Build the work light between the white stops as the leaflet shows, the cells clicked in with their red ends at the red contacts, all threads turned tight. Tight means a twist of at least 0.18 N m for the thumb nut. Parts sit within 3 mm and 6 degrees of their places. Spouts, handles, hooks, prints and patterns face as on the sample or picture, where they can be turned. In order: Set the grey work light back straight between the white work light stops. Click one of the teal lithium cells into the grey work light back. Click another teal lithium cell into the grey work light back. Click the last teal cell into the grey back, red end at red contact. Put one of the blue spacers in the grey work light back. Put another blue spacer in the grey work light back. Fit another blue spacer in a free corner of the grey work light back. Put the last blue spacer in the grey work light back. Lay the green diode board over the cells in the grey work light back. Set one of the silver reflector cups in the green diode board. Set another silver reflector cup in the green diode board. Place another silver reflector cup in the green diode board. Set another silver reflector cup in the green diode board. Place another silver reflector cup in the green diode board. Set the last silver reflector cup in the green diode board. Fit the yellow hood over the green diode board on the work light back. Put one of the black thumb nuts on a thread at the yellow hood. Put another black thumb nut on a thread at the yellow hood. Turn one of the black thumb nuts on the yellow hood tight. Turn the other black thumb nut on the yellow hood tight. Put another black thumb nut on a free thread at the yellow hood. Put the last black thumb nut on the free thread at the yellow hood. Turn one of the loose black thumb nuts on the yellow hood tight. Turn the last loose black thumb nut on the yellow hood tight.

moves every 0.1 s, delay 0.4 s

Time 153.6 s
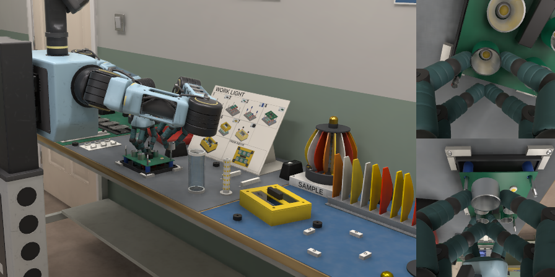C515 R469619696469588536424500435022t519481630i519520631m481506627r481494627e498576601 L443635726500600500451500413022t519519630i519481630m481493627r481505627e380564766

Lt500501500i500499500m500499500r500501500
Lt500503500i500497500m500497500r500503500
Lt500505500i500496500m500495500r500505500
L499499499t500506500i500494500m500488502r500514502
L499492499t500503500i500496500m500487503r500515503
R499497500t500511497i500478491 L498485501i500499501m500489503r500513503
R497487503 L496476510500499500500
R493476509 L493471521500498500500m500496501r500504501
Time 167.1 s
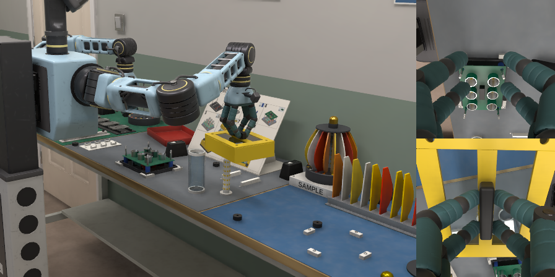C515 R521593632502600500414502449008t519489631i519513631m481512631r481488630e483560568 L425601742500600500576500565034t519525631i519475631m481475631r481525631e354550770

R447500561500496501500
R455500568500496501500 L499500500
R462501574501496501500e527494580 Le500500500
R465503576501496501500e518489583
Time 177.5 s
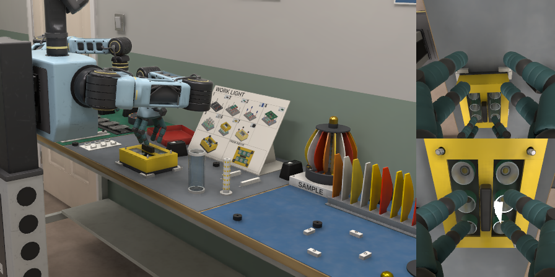C515 R453620707500600500425500434035t519475631i519525631m481525631r481475631e493568642 L420601748500600500579500561034t519525631i519475631m481475631r481525631e348551770

R550482437499510500500
R551490436499510500500
R552495435499510500500
R552498435499510500500
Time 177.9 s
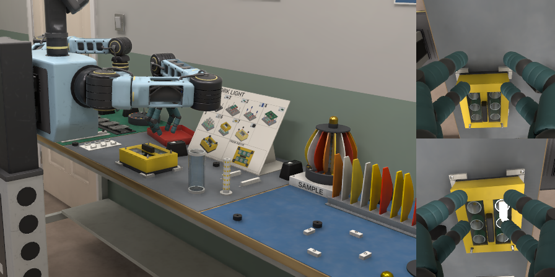C515 R467607691500600501419501442035t519475631i519525631m481525631r481475631e499563622 L421601748500600500579500561034t519525631i519475631m481475631r481525631e348551770

R552500434499511500500
R552501434499511500500
R551504435499511500500
R551508435499510500500
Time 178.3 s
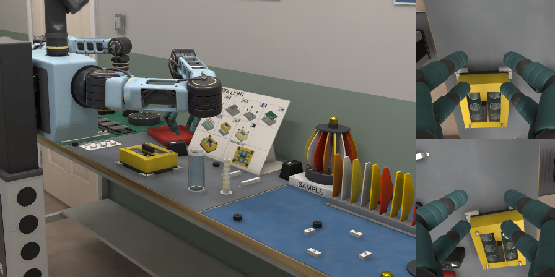C515 R484602671500600501413501451035t519475631i519525631m481525631r481475631e498562597 L421601748500600500579500561034t519525631i519475631m481475631r481525631e348551770

R550516437499510499500
R549525438499510499500
R547532440499509499500
R546537442499509499500
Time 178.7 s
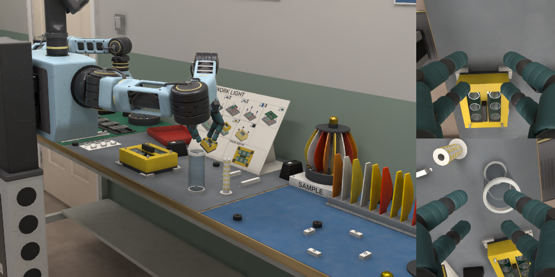C515 R501603651499600501408500462035t519475631i519525631m481525631r481475631e489562576 L421601748500600500579500561034t519525631i519475631m481475631r481525631e348551770

R540536448499508499500
R532530458499507499500
R522521470
R512512483
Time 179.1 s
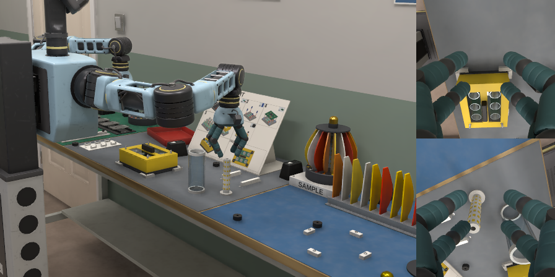C515 R518610631499600501404500472035t519475631i519525631m481525631r481475631e480561565 L421601748500600500579500561034t519525631i519475631m481475631r481525631e348551770

R505505492499501499500
hold
hold
hold
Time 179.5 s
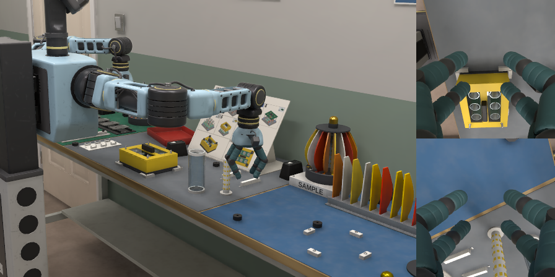C515 R530620617499600501402499480035t519475631i519525631m481525631r481475631e477561562 L421601748500600500579500561034t519525631i519475631m481475631r481525631e348551770

hold
hold
R498499501
hold
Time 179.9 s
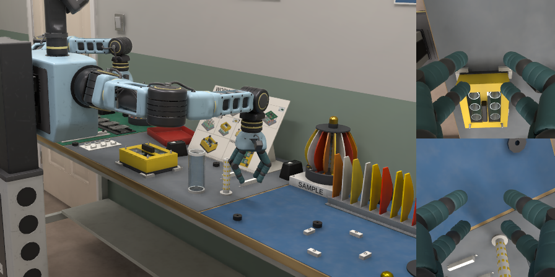C515 R532621615500600500402500481035t519475631i519525631m481525631r481475631e477561562 L421601748500600500579500561034t519525631i519475631m481475631r481525631e348551770

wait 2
B500499500
B504492500
R499499500 B510480500
B517467501
B522457501
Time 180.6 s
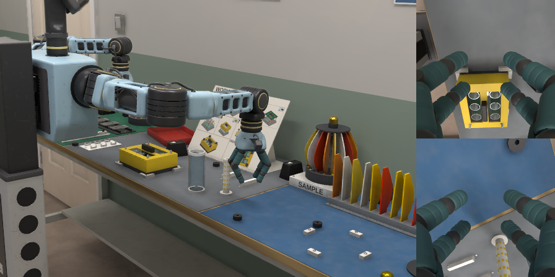C515 R531621616500600500402500481035t519475631i519525631m481525631r481475631e477561562 L421601748500600500579500561034t519525631i519475631m481475631r481525631e348551770

B525451501
B525451500
B523456500
B518465501
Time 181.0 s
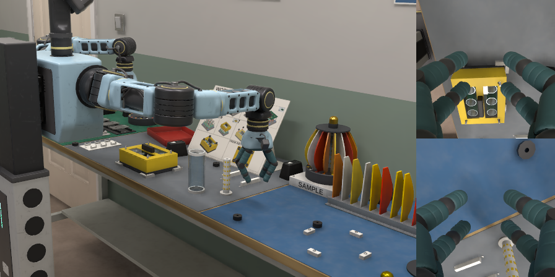C515 R538620613500600500402500480035t519475631i519525631m481525631r481475631e486561559 L427601745500600500579500561034t519525631i519475631m481475631r481525631e356551767

B512477501
B505490500
hold
hold
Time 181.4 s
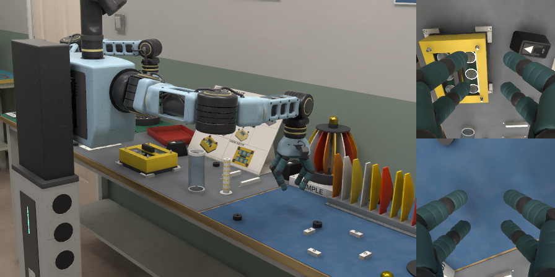C515 R562622603499600500402499480035t519475631i519525631m481525631r481475631e507561550 L451601735499600500579500561034t519525631i519475631m481475631r481525631e377551758

hold
hold
hold
hold
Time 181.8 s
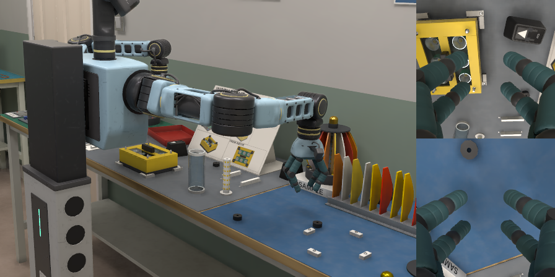C515 R568621601500600500402500480035t519475631i519525631m481525631r481475631e514561547 L457601733500600500579500561034t519525631i519475631m481475631r481525631e383551755

hold
hold
hold
hold
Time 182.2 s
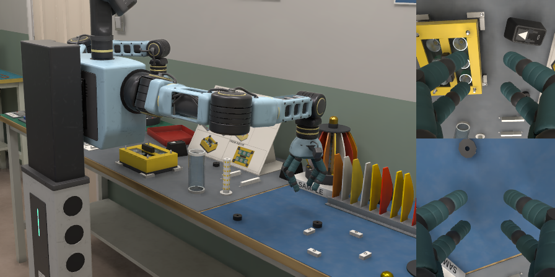C515 R568621601500600500402500480035t519475631i519525631m481525631r481475631e514561547 L457601733500600500579500561034t519525631i519475631m481475631r481525631e383551755

R506512491 L510500495500504500500
R512524482 L522500489500508500500
R517533476 L539499481500514500500
R518534476 L552500475500518500500
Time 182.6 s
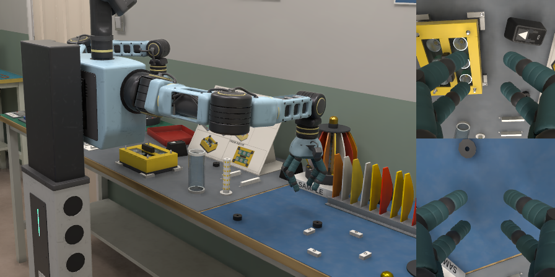C515 R568621601500600500402500480035t519475631i519525631m481525631r481475631e514561547 L456601733500600500579500561034t519525631i519475631m481475631r481525631e383551755

R513524482 L561503472500521499500
R506513490 L564508470500523499500
L561519471500522499500
L557531473500521498500e560510477
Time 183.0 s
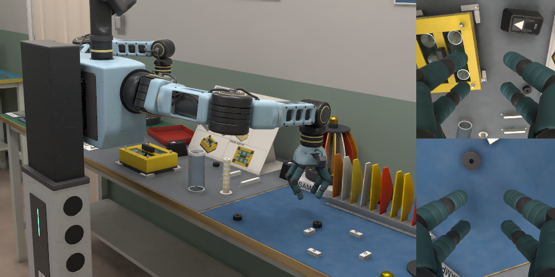C515 R571627597499600500402499480035t519475631i519525631m481525631r481475631e514562547 L463601730499600500583500555034t519525631i519475631m481475631r481525631e391550755

L550544476500519498500
L545552480500517498500
L540557482500515499500
L536557484500513499500
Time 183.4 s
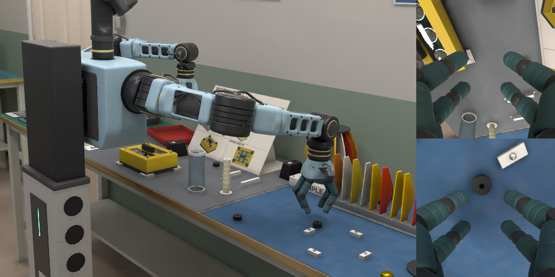C515 R575634593499600500402499480035t519475631i519525631m481525631r481475631e514562548 L483603722499600500594501534034t519525631i519475631m481475631r481525631e413550751

L530549486500511498500
L522538490500509498500
L513523494
hold
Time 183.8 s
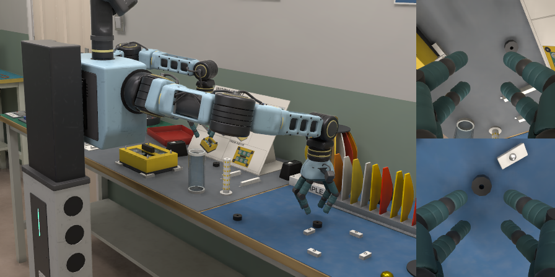C515 R575634593500600500402500480035t519475631i519525631m481525631r481475631e514562548 L500619715499600500599501514034t519525631i519475631m481475631r481525631e429556744

hold
hold
hold
hold
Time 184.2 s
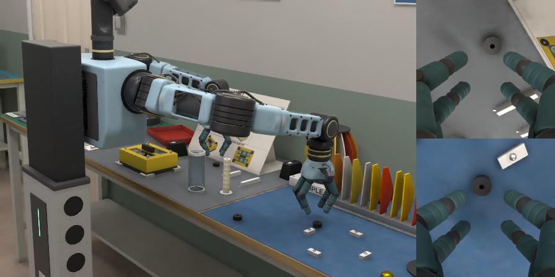C515 R575634593500600500402500480035t519475631i519525631m481525631r481475631e514562548 L508632711499600500600501503034t519525631i519475631m481475631r481525631e438563738

hold
hold
L498499501
hold
L498500501
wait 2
R501501502t500502499i500496499m500496499r500504499 L500501499t500498500i500503500m500503500r500497500
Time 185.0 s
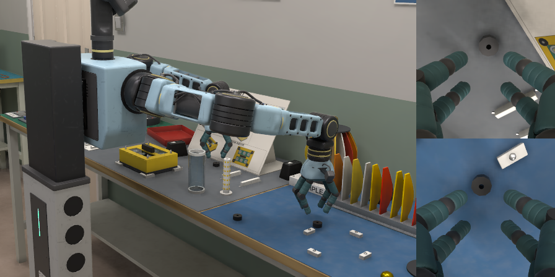C515 R575634593500600500402500480035t519475631i519525631m481525631r481475631e514562548 L509634711500600500600500503034t519525631i519475631m481475631r481525631e438564737

R502504503500499499500t500508498i500487497m500487497r500513497 L502504498t500494499i500509498m500510498r500491498
R502510503t500503500i500494499m500495499r500506499 L502510498t500497499i500504499m500504499r500496499
R501516501t500499501i500503501m500503501r500497501 L501517499t500501501i500498501m500498501r500502501
R499519500 L499521500t500503501i500496501m500495501
R499520500i500505501 L499521500
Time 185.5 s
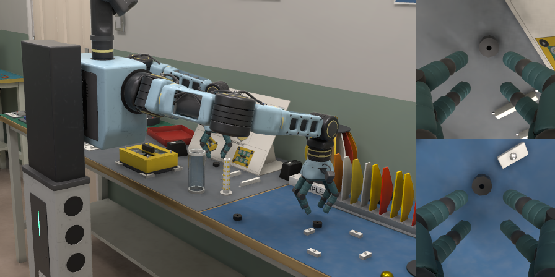C515 R575634593500600500402500480032t519476630i519524631m481523630r481477630e515562548 L509634711500600500600500503032t519524631i519476631m481476631r481524631e438564737

R498517501 L498518500
R498513500t500499500 L498513500
R499507500 L498508500
hold
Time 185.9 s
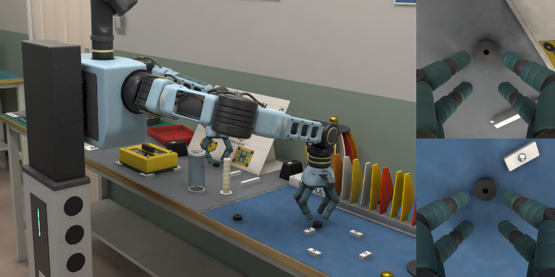C515 R576639594500600500402500479030t519477631i519523631m481522631r481478631e516563549 L510639711500600500600500503030t519523631i519477631m481477631r481523631e439566736

L499501500
hold
hold
Rt500505500i500495500m500495500r500505500 Lt500495500i500505500m500506500r500495500
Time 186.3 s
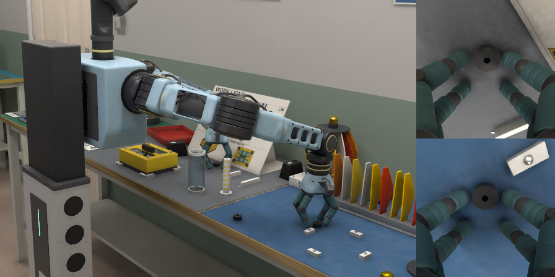C515 R576644594500600500402500479032t519476631i519524631m481523631r481476631e517564550 L510644711500600500600500503031t519524631i519476631m481476631r481524631e439569736

Rt500510500 Li500510500m500510500
Rt500504500r500505500 Lt500495500i500504500m500505500r500494500
Rt500505500i500495500m500495500r500505500 Lt500494500m500505500r500494500
Rt500499500i500499500m500495500r500505500 Lt500499500i500499500m500503500r500494500
Rt500501500i500498500m500499500r500501500 Lt500496498i500507498m500505498r500495498
Rt500506498i500489497m500492497r500508497 Lt500490496i500517494m500513494r500488494
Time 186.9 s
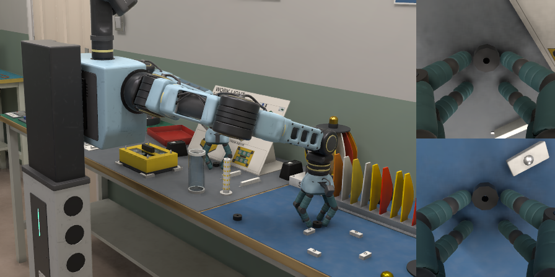C515 R576644594500600500402500479025t519480631i519522631m481521631r481479631e517564550 L510644711500600500600500503025t519521631i519480631m481480631r481522631e439569735

Rt500513495i500480493m500484493r500516493 Lt500484493i500525489m500520490r500481490
Rt500516494i500474489m500479490r500521490 Lt500484494i500525489m500518491r500482491
R499498500t500514494m500485492r500515492 L499498500i500525489m500512494
R499492500500500500500t500515494i500473488m500488494r500512494 L499492500
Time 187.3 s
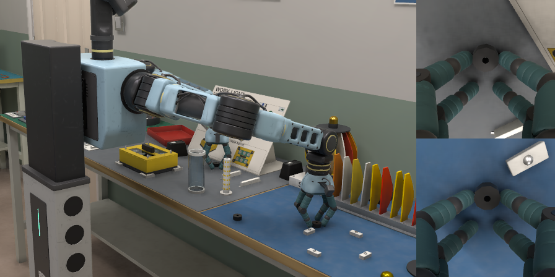C515 R575643594500600500402500480023t519482631i519521631m481516631r481484631e517564550 L510644711500600500600500503023t519520631i519480631m481486631r481515631e439569735

R498483502500499500500r500512494 L498482500500499499500
R492471509500491500500 L495467501500491499500
R486461518500480500500 L490454502500481500500
R477454531500466500500 L483442504500466500500
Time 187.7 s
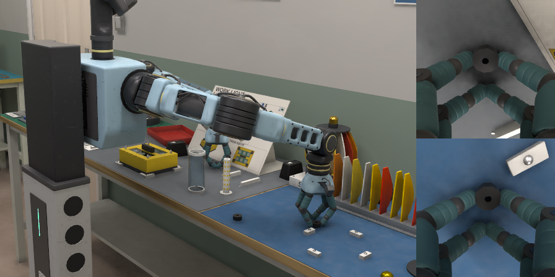C515 R575643594500600500402500479019t519485630i519520631m481506627r481494627e517564550 L510644711500600500600500503019t518517630i519482631m481495626r481506627e440569735

R470451541500454501500 L478438506500453500500
R466449547500447501500 L473446508500443500500
R464449550500443501500 L469460510500437501500e474474517
R463454552500439500500 L467476512499434501500
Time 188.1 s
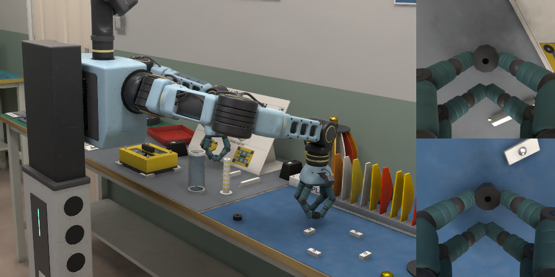C515 R574636596500600500404500471018t519485630i519519631m481506627r481494627e515563549 L509635711501600500599499511019t518518630i519482631m481495626r481506627e438565738

R463461553500437500500 L465488514499432501500
R464472553500435501500 L464495515499432500500
R465482553500434501500e525505530 L462499516499432500500
R467490553500434501500e525504534 L460500515499433501500
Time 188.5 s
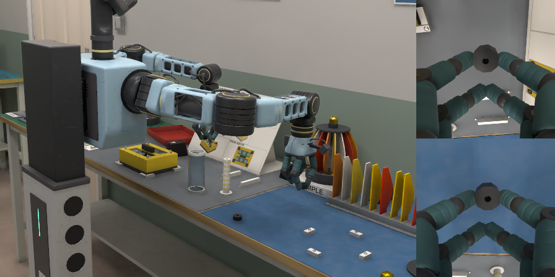C515 R564620610500600500433500426018t519485630i519519631m481506627r481494627e516562550 L501618713501600501577499564019t518518630i519482631m481495626r481506627e430555743

R469495554500434501500 L460500514499436501500
R471498555500434501500 L464500512499445501500
R473499555501434501500 L471500509500457501500
R474500556501434501500 L481500506500473501500
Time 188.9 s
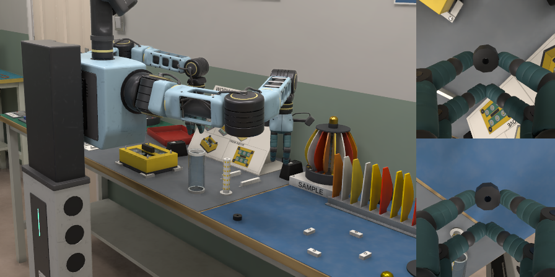C515 R552610627500600499500499400018t519485630i519519631m481506627r481494627e523564557 L490615718501600501512499599019t518518630i519482631m481495626r481506627e420552749

R476500557501435500500
R477500559501435500500e515503558
R477499561501434500500e511502562
R477499564501434500500e507500564
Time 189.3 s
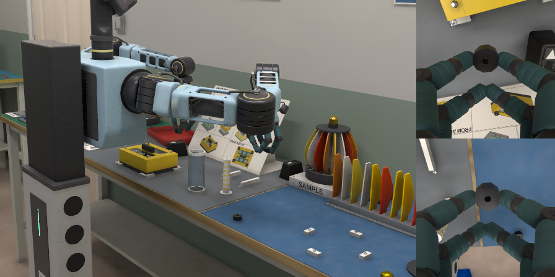C515 R542609645500600499568499427018t519485630i519519631m481506627r481494627e530565571 L478615721501600500450500587019t518518630i519482631m481495626r481506627e409551753

R477499565501434501500e502500566
R476500567501434501500e497497567
R476500569501435500500e491496569
R475500569501436500500
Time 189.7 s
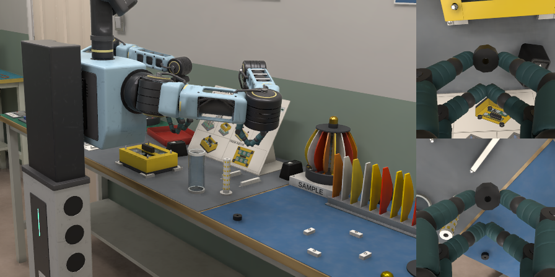C515 R535609664500600499600500492018t519485630i519519631m481506627r481494627e535567589 L476615722500600501440500580019t518518630i519482631m481495626r481506627e407551753

R475499567501438500500
R478499557501447500500
R483499545502459500500
R489500527502475500500
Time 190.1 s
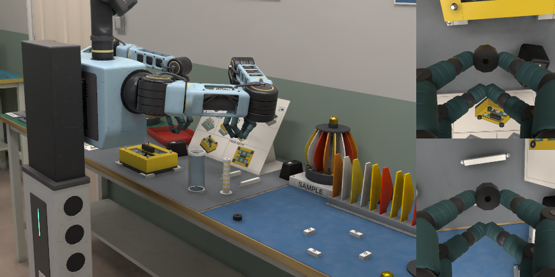C515 R527609686499600499578501562018t519485630i519519631m481506627r481494627e535566611 L476615722500600501440500580019t518518630i519482631m481495626r481506627e407551753

hold
hold
Li500526488
R500499499
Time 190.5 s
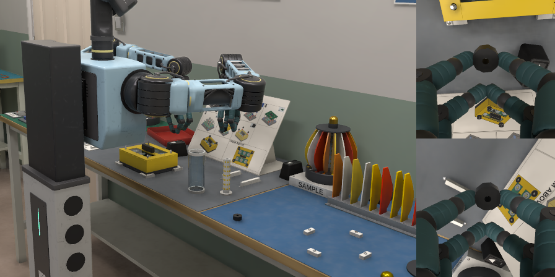C515 R519609705500600498527502596018t519485630i519519631m481506627r481494627e528565631 L476615722500600500440500580019t518518630i519482631m481495626r481506627e407551753

hold
hold
hold
R501499498 L500500498
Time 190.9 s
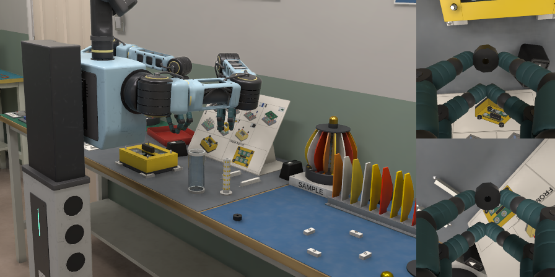C515 R518609709500600500517500599018t519485630i519519631m481506627r481494627e526564634 L476615722500600500440500580019t518518630i519483631m481495626r481506627e407551753

hold
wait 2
R499500498
hold
hold
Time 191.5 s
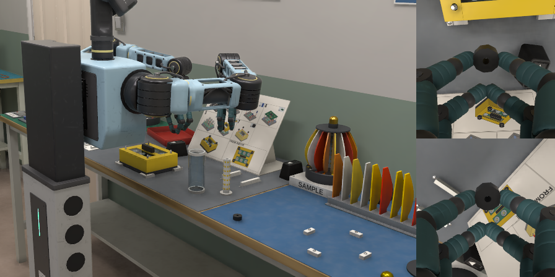C515 R518609709500600500517500599018t519485630i519519631m481506627r481494627e526564633 L476615722500600500440500580019t518518630i519483631m481495626r481506627e407551753

B497502500
B488508500
B477517499
B466525499
B458530500
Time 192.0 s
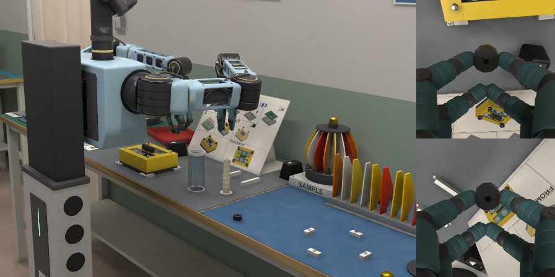C515 R518609709500600500517500599018t519485630i519519631m481506627r481494627e526564633 L476615722500600500440500580019t518518630i519483631m481495626r481506627e407551753

B453533500
B453533499
B457530499
B465525499
